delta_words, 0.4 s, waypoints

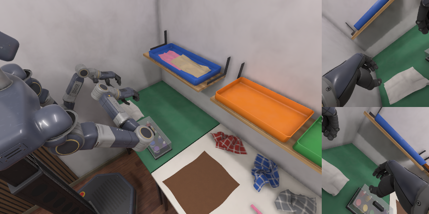R -219 650 738, 17 97 17, 69 -24 69, 32, tips 15 24 124, 21 70 125, 4 70 125, -12 70 122, -28 72 109. L -346 650 903, 20 97 14, -80 24 -55, 31, tips 15 -24 125, 21 -70 125, 4 -70 125, -13 -70 122, -27 -73 109. Base. Camera 915, -4 69 72, 100 6 0

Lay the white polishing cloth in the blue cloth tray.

R left 55 down 139 away 44 tipnear 6 ccw 3 tipleft 5 open 1t500500500i500500500m500500500r500500500l500500500 L left 54 down 139 away 41 tipnear 5 ccw 1 tipleft 6t500500500i500500500m500500500r500500500l500500500 B500500500
